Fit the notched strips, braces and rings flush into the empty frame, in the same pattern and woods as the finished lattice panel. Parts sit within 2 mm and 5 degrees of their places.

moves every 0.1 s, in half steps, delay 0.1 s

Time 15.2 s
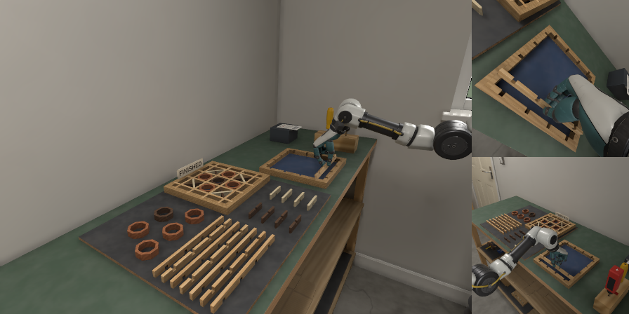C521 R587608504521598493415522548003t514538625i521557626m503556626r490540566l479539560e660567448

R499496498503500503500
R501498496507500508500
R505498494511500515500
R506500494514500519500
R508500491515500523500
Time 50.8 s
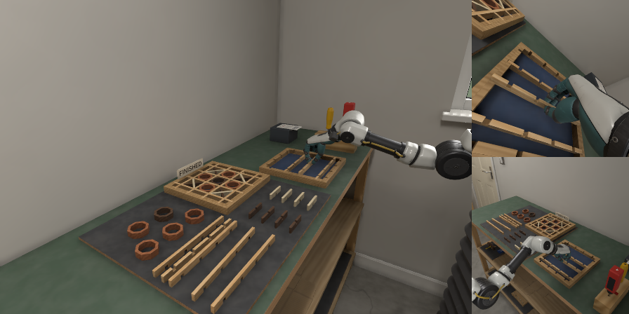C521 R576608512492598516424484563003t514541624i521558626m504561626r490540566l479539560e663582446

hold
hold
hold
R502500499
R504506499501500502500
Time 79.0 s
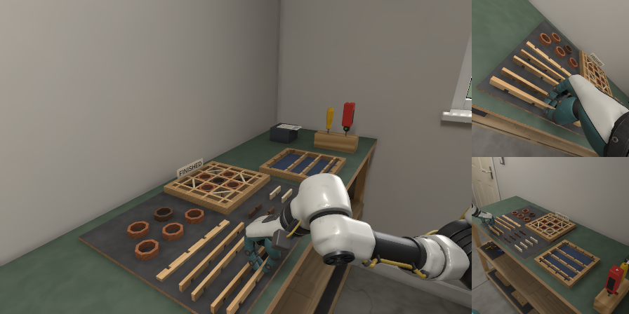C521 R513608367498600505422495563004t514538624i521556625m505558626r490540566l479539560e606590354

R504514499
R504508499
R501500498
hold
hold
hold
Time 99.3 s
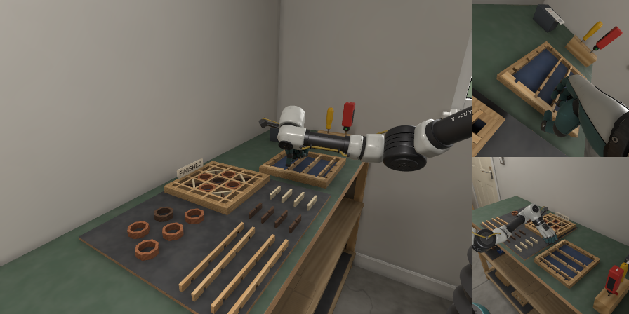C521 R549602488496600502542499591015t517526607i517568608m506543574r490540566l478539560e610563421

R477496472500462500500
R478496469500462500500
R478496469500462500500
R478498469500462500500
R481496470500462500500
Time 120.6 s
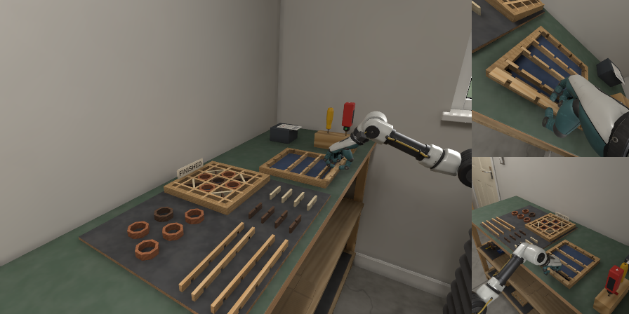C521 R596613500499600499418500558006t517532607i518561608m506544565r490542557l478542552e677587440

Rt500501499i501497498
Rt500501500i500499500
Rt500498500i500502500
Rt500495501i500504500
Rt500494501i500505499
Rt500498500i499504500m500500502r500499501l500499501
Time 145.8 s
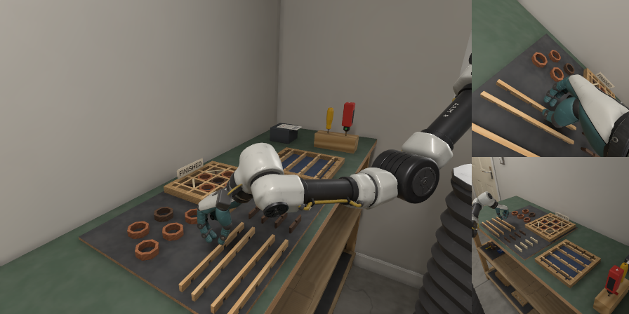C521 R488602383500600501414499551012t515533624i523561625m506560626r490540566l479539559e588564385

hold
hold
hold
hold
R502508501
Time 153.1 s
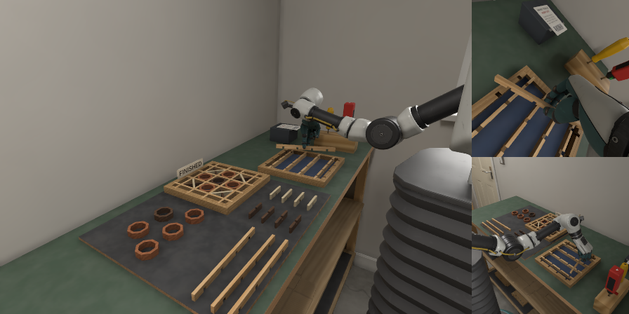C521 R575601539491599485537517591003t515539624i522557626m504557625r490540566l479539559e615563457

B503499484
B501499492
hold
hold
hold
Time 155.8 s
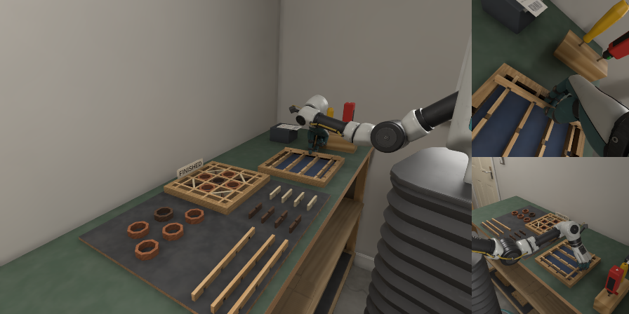C521 R581608539484598488555519581003t515539624i522557626m504557625r490540566l479539559e619566456

hold
R499496498
R499498498504500499500
R501498498507500496500
R498498494512500492500
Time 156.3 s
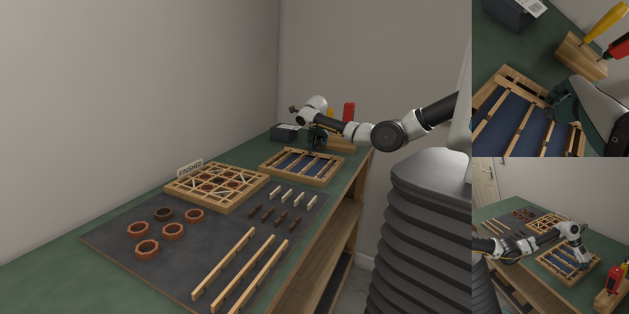C521 R581608539485598490556517581003t514538624i522557626m504557625r490540566l479539559e619565457

R498498492517500488500
R495500491521500485500
R495500489522500483500
R495500491517500487500
hold
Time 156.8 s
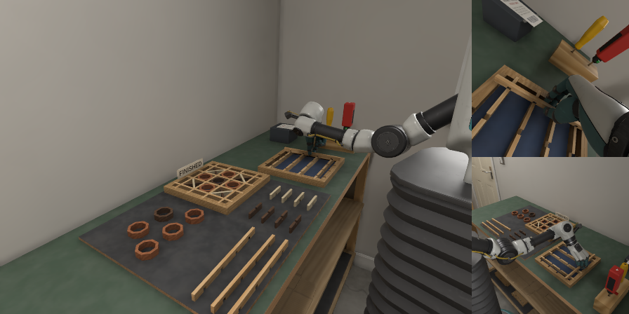C521 R580608538496600506556497583003t514538624i522557626m504557625r490540566l479539559e617568451

R499498498504500499500
hold
hold
R499498496503500497500
R499502496505500496500
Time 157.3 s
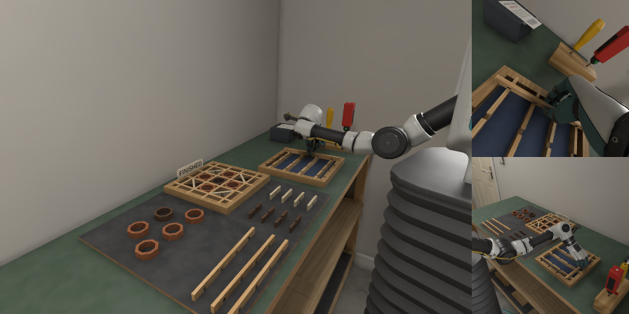C521 R580609538497600509556494582003t514538624i522557626m504557625r490540566l479539559e617568449

R499504496505500496500
R501502496
R501502496
R499504498
hold
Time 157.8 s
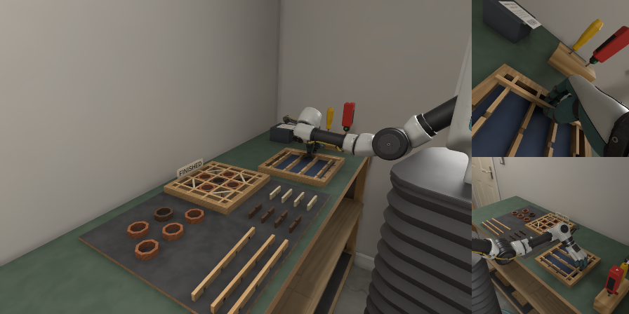C521 R580610538500599511556491582003t514539624i522557626m504557625r490540566l479539559e617569448

hold
hold
Rt500502499i500497499m500500501
Rt500499500i500499500m500499500
Rt500498500i500502500m500502500
Rt500497500i499504500m500504499
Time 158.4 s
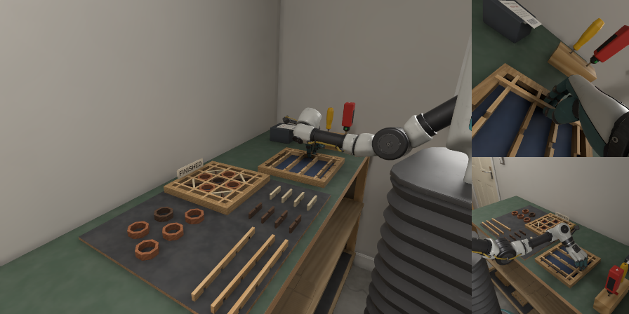C521 R580611538500599511556491582005t515537625i522557626m504558626r490540566l479539559e617569449

hold
hold
Ri500501500m499502501
R499494498m499502501
R501490498
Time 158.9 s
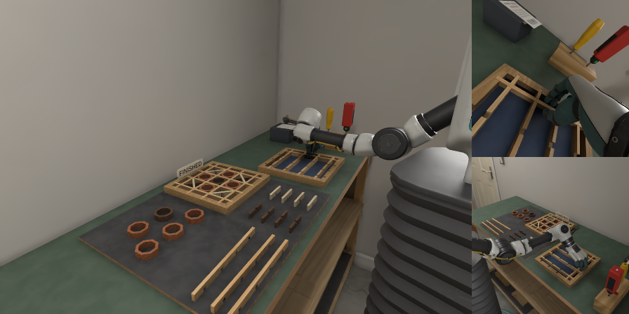C521 R580610538500599511556491582012t514534625i521561626m503561624r490540566l479539559e617569449

R501484498m500502501
R499476498500498500500t500499500i501501500m501499500
R498466501498494501500i502500499m502498500
R499464502498488501500m502498500
R500468508496480499500m502499500
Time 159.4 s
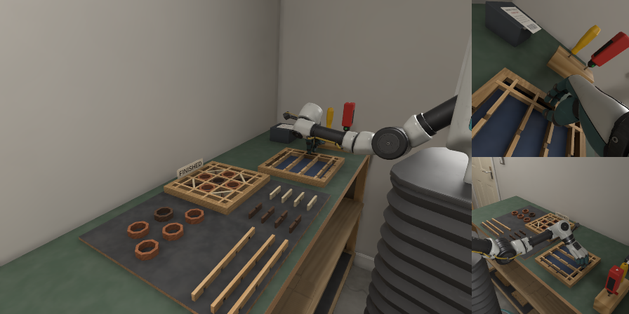C521 R580605538499599510554492584013t514533625i523561626m505561625r490540566l479539559e616569449

R502480512495474497500
R503486516495468497500i501499500
R502492514493468498500
R500494515493468498500
R500492513493470498500
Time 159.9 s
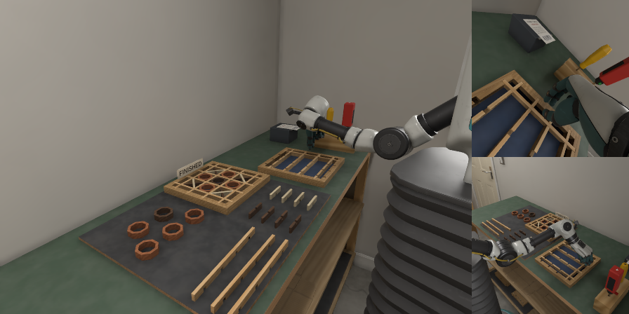C521 R580602542499600505530496595012t514533625i524560625m506560625r490540566l479539559e619569451

R499492511496472499500
R498492509498476499500
R500492506498482499500
hold
R500494500500498500500
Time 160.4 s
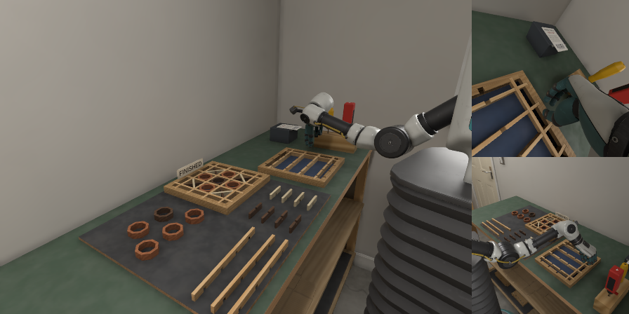C521 R580601545500600501509499600012t514533625i524560625m506560625r490540566l479539559e621569454

hold
hold
B499500502
B498501508
B496502516
B494503525
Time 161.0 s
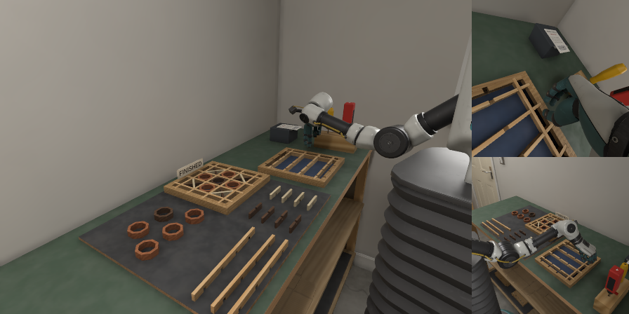C521 R578601544500600500508500600012t514533625i524560625m506560625r490540566l479539559e621569454

R498496494 B492503534
B491504542
B489505549
B487505555
B485505562
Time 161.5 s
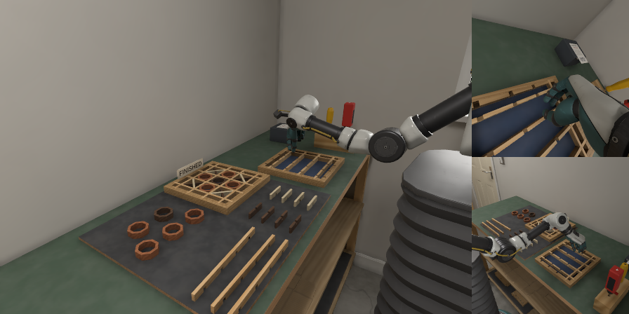C521 R556601528500600500492500600012t514533625i524560625m506560625r490540566l479539559e613569447

B484506567
B483507572
B482507576
B481507578
B481507579
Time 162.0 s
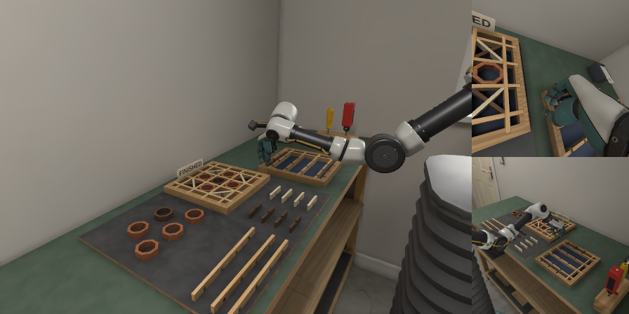C521 R524601492500600500466500594012t514533625i524560625m506560625r490540566l479539559e601569430

B481507580
B481507581
B481507580
B481507578
B482506575
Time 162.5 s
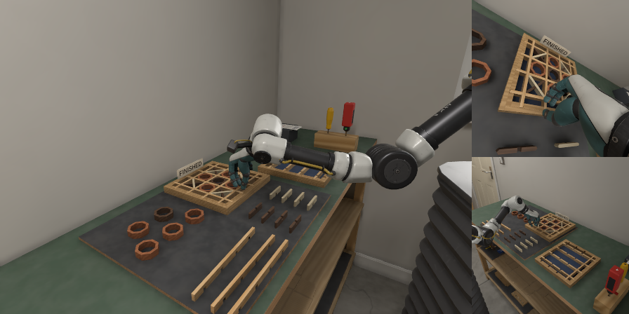C521 R501601444500600500439500579012t514533625i524560625m506560625r490540566l479539559e593569408

B484506570
B484506566
B485506561
B487505555
B489504547
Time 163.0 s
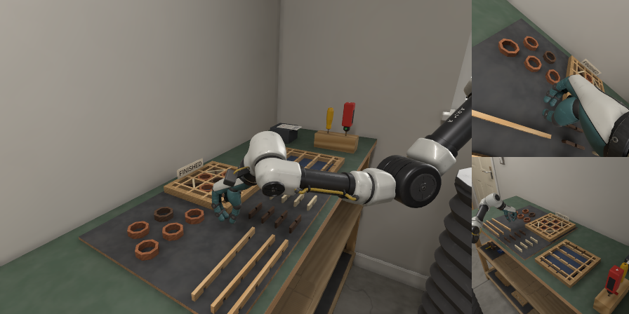C521 R494601399500600500421499561012t514533625i524560625m506560625r490540566l479539559e592569388

B491504539
B493503531
B495502523
B497502515
B498501507
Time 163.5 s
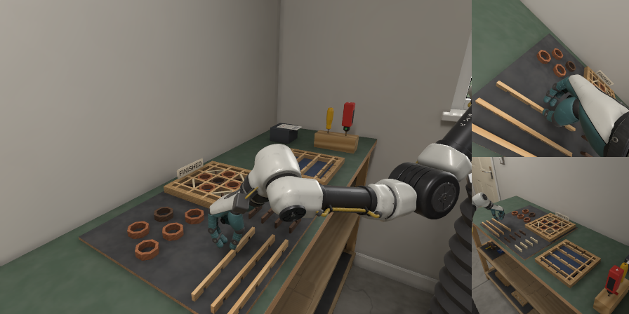C521 R494601378500600500414499550012t514533625i524560625m506560625r490540566l479539559e594569377

hold
hold
hold
hold
hold
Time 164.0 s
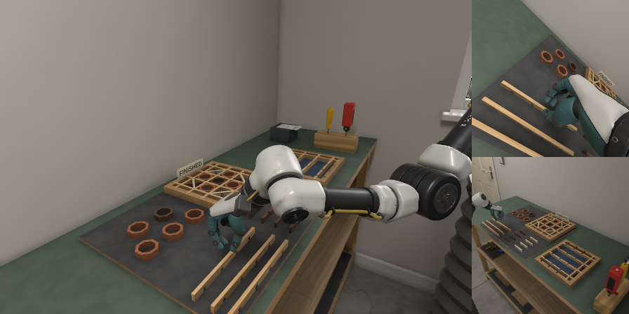C521 R495601377500600500413500550012t514533625i524560625m506560625r490540566l479539559e594569376

R502506508500502500500
R503514516500504500500
R501518518
R500516515500502500500
R502510506500502500500
hold
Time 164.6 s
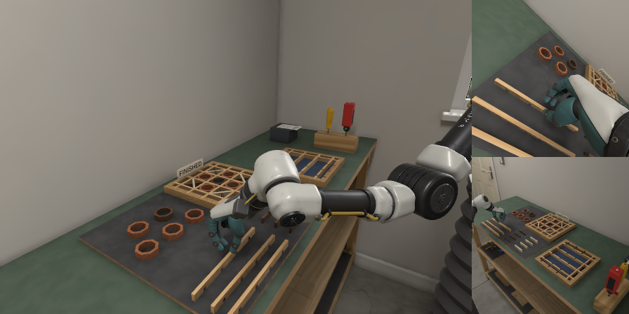C521 R494605380500600500414500552012t514533625i524560625m506560625r490540566l479539559e594570379

hold
hold
hold
R502504499
R502514499
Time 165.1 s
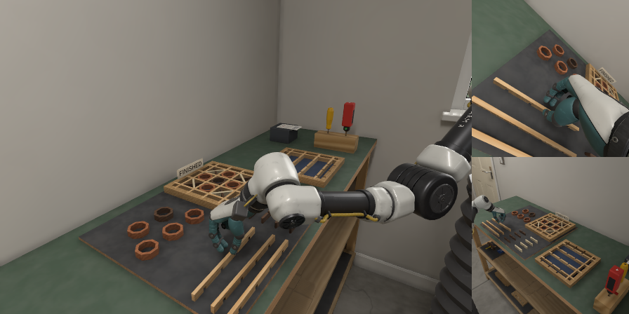C521 R494605380500600500415500552012t514533625i524560625m506560625r490540566l479539559e594570379

R502518499
R501516498
R501514498
R501510498
R502504499
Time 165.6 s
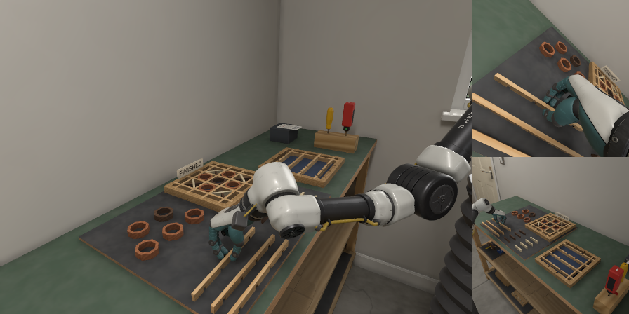C521 R494611380500600500415500552012t514533625i524560625m506560625r490540566l479539559e595571379

hold
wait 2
Rt501508499i498497500m499496500
hold
Ri498497500m499496500
Rt501506499i498497500m499496500
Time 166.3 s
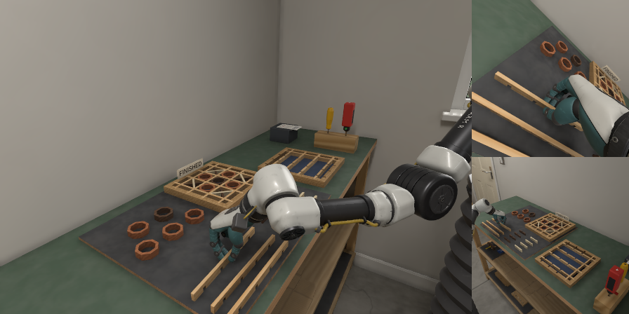C521 R494611380500600500415500552006t515538624i522559626m505558626r490540566l479539559e595571379

Rt501509498m499495499
Rt501511497i498496499
Rt501513496i499493498m499493497
Rt502513496
Rt502513496
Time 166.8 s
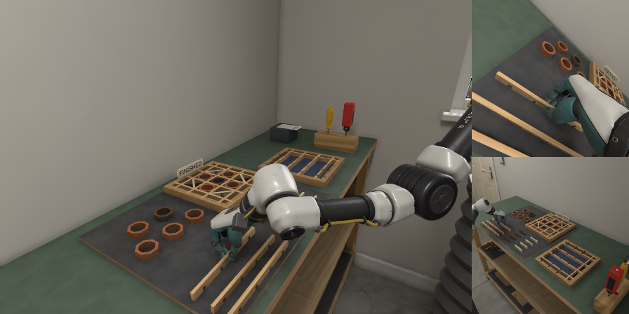C521 R494611380500600500415500552003t514539625i520558626m504558627r490540566l479539559e595571379

hold
hold
R504482499499502498500
R504466501499506498500
R507456502497512497500
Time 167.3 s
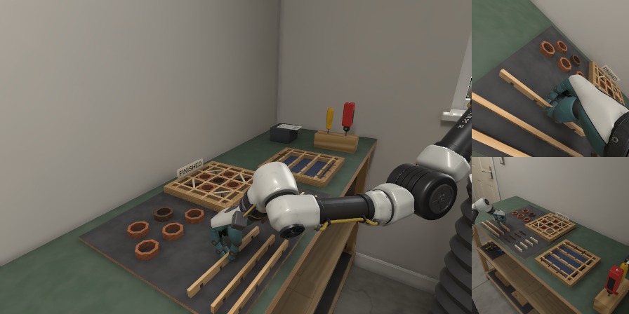C521 R494609380501600500415501553003t515539625i520558626m503556626r490540566l479539559e594571379

R509460503494520494500
R510464505491526492500
R511470507491526492500
R511482507492522494500
R510490505494518495500
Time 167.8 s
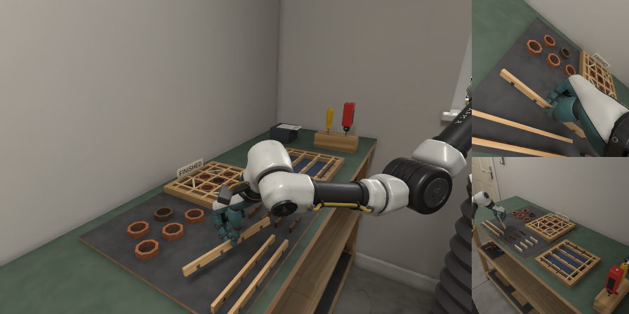C521 R496601382505600493427509568003t515539625i520558626m503556626r490540566l479539559e591567378

R507494502
hold
hold
hold
R502496499 B500500498
B502500492
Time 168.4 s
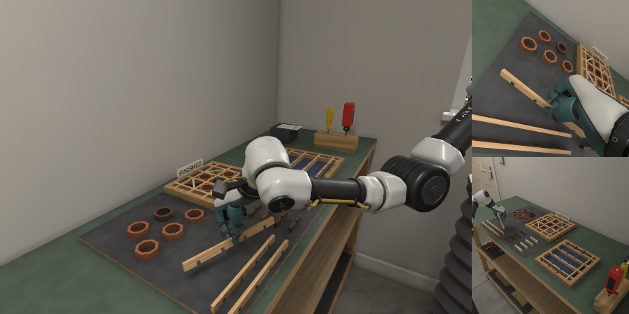C521 R497600382507599491431511572003t515539625i520558626m503556626r490540566l479539559e590566379

B504499482
B506498472
B507498464
B509498456
B510497448
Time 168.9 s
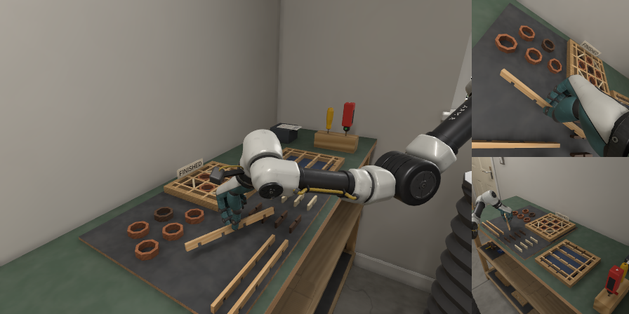C521 R497601398506599490439511578003t515539625i520558626m503556626r490540566l479539559e589566385

B512496441
B513496436
B514496430
B515495425
B515495423
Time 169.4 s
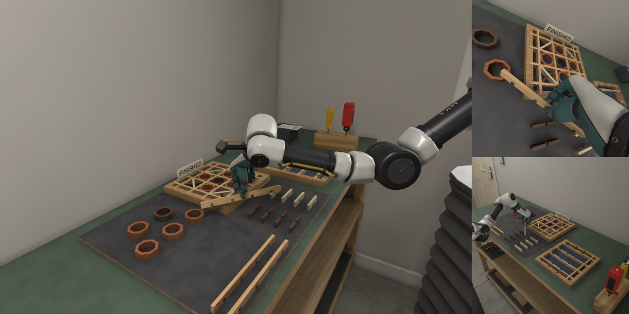C521 R504600438503599489459511591003t515539625i520558626m503556626r490540566l479539559e590566401

B515495422
B516495420
B516495419
B515495422
B515495424
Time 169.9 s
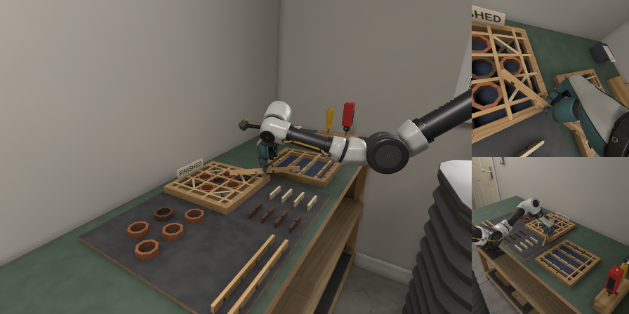C521 R527601483500599489489511599003t515539625i520558626m503556626r490540566l479539559e597566422

B515496428
B513496434
B512496439
B511497444
B510498452
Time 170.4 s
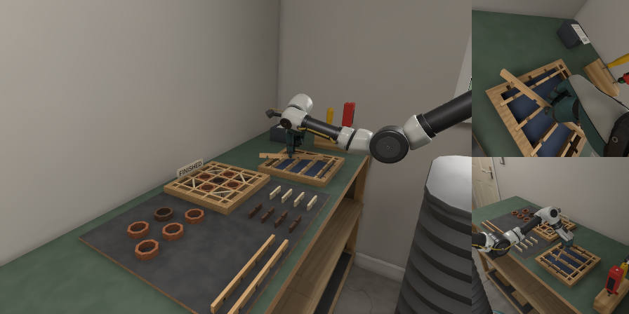C521 R556600515497599489515511598003t515539625i520558626m503556626r490540566l479539559e609566438

B508498460
B506498468
B504498478
B503499488
hold
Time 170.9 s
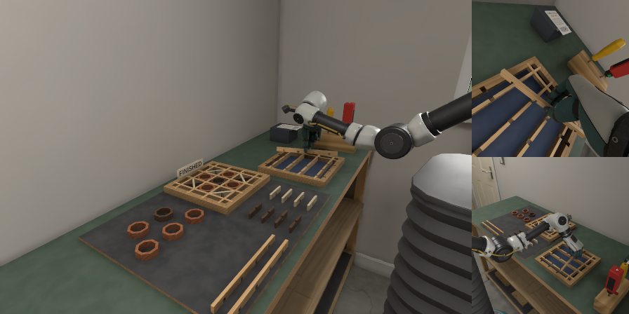C521 R573600527495599490527511596003t515539625i520558626m503556626r490540566l479539559e616566445

hold
hold
hold
hold
R501498496499508502500
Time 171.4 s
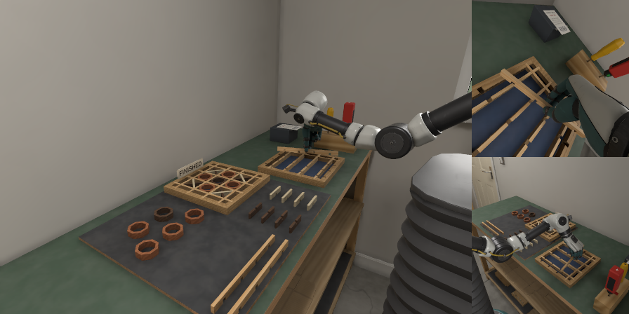C521 R573600527495599490527511596003t515539625i520558626m503556626r490540566l479539559e617566445

R500500494497514505500
R498504492495520506500
R497510490494524508500
R499518490494520508500
R502522493497514505500
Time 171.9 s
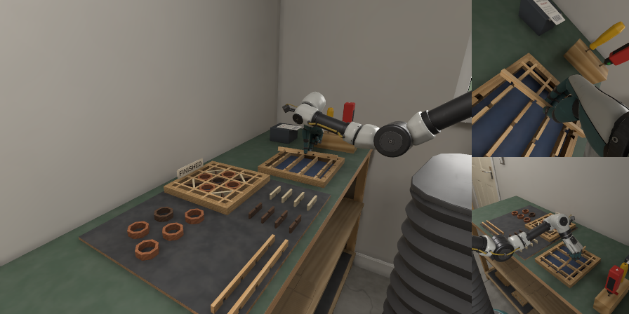C521 R572603526488598487541517590003t515539625i520558626m503556626r490540566l479539559e616565446

R501514496
R501502496500502500500
hold
R499496498
hold
hold
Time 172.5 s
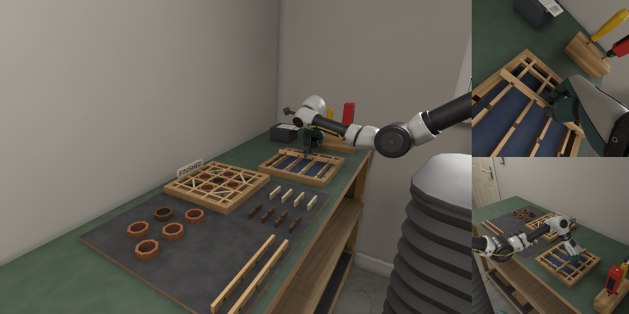C521 R572606525487598487545518588003t515539625i520558626m503556626r490540566l479539559e616565446

R501500498
R499506496502500499500
R499506496
R499504496502500499500
R498500501
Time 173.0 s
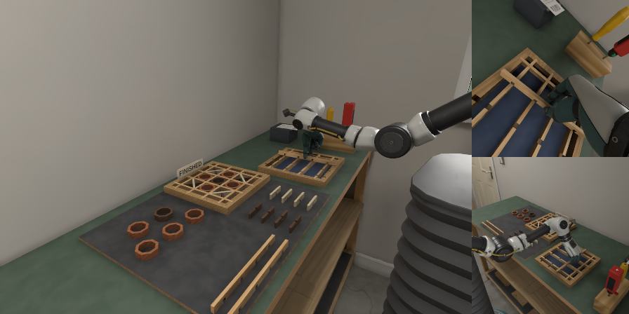C521 R572607525487598487545517588003t515539625i520558626m503556626r490540566l479539559e616565446

R496498501
R496496501
hold
hold
R502498499
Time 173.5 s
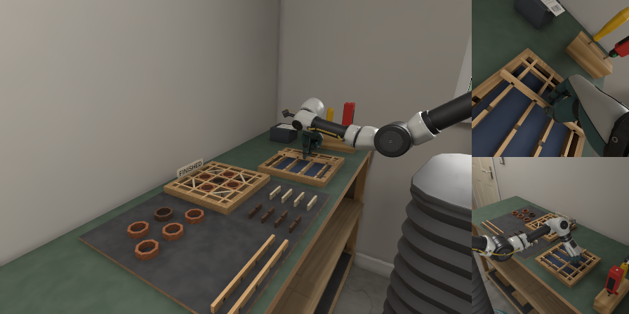C521 R572608526487598488545517588003t515539625i520558626m503556626r490540566l479539559e616565446

R501498498503500497500
R501498496508500493500
R500498492515500489500
R497498490521500485500
R495500489523500485500
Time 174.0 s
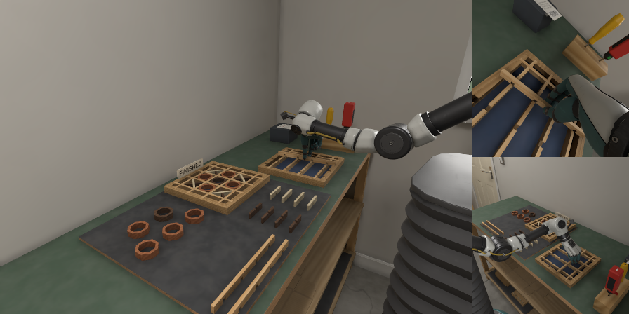C521 R572608526492600495545508589003t515539625i520558626m503556626r490540566l479539559e616566444

R495500489521500485500
R496500493514498490500
hold
hold
hold
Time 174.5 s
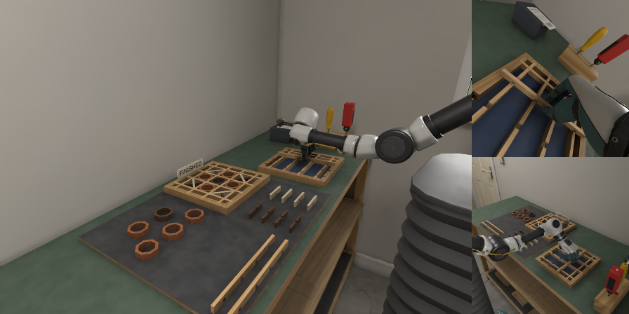C521 R571609525501600508545493589003t515539625i520558626m503556626r490540566l479539559e614567439

R499498498
R499502498502500499500
R499502498
R501502496
R501502496
R499504498
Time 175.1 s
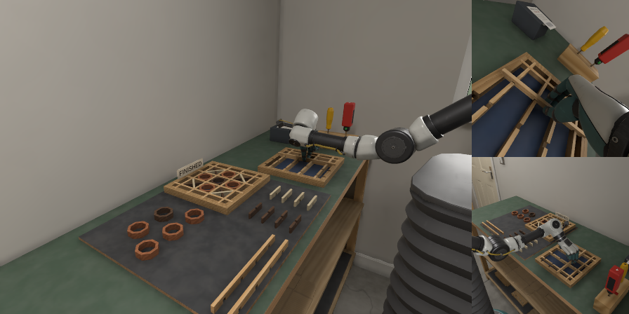C521 R571610525501600508545492589003t515539625i520558626m503556626r490540566l479539559e614567439

R499506498
R499504498
hold
hold
hold
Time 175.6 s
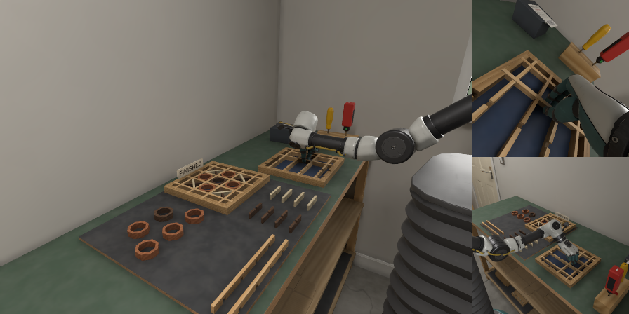C521 R571612525501600508545492589003t515539625i520558626m503556626r490540566l479539559e614567439

Rt500501500i500496499m501500500
Rt499500500i500499500m500499500
Rt500498500i500502500m499502500
Rt500497500i499504500m499504500
Rt500495499i500505499m500506499
Ri502502499m502503499
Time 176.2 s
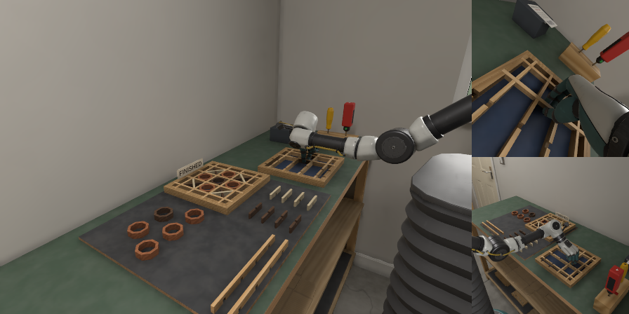C521 R571612525501600508545492589008t515536625i520560626m502558626r490540566l479539559e614567439

Rt500498499i503500499
Ri503498500m502499500
R501490498m502499500
R501484498
R503474495500498500500m501500500
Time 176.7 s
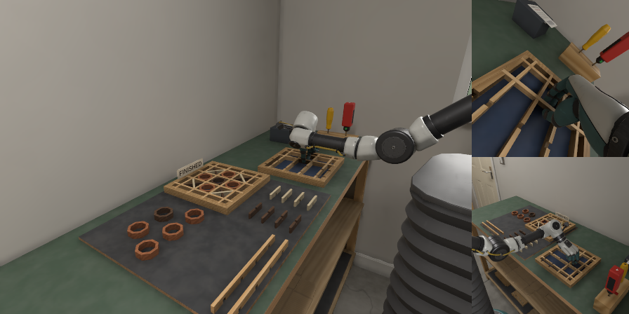C521 R571611525501600508545492589013t515533624i523561626m505561625r490540566l479539559e614567439

R505464494500494500500m501500500
R514462492498484501500
R522464489496476499500
R529474487494470500500
R531482484494466500500
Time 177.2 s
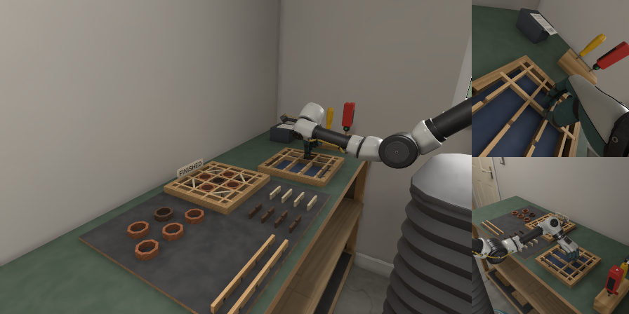C521 R574604524500600507535494593013t515533624i523561626m506561625r490540566l479539559e617571437

R533492484494466500500
R529494485494470500500
R522494489496476499500
R516492491498480499500
R508494493498488499500
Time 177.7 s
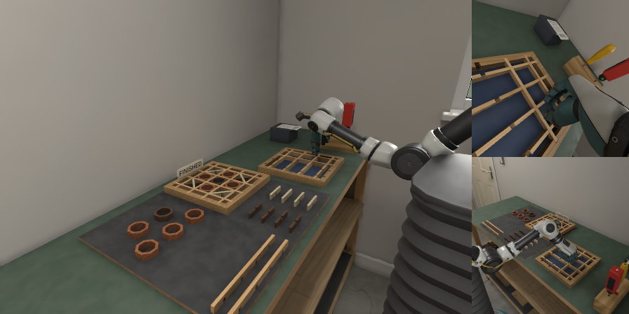C521 R582602521499600501508499600013t515533624i523561626m506561625r490540566l479539559e625578434

hold
hold
hold
B499501505
B497502513
